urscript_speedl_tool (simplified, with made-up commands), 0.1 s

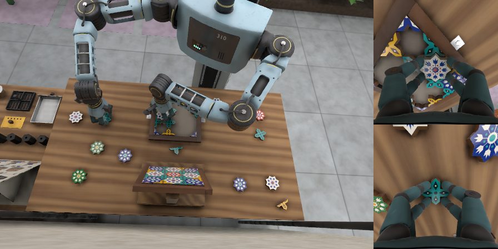R -306 877 424, 0 100 0, 26 0 97, 19, tips 19 -17 131, 19 18 131, -19 18 131, -19 -18 131. L -42 858 445, 0 100 0, -68 0 73, 39, tips 19 27 131, 19 -28 131, -19 -28 131, -19 27 131. Base. Camera 897, 7 91 42, 100 -8 0

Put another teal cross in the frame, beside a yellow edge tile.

right: speedl(in_tool([0.001, 0.001, 0.006, 0.00, 0.00, 0.00]), a=5)
right: rq_move(231)
right: set_thumb([0.000, 0.022, 0.004])
right: set_index([0.000, -0.014, 0.000])
right: set_middle([0.000, -0.014, 0.000])
right: set_ring([0.000, 0.018, 0.000])
left: speedl(in_tool([0.004, 0.002, 0.007, 0.00, 0.00, 0.00]), a=5)
left: rq_move(201)
left: set_thumb([0.000, 0.000, 0.000])
left: set_index([0.000, 0.000, 0.000])
left: set_middle([0.000, 0.000, 0.000])
left: set_ring([0.000, 0.000, 0.000])
set_base([0.000, 0.000, 0.00])
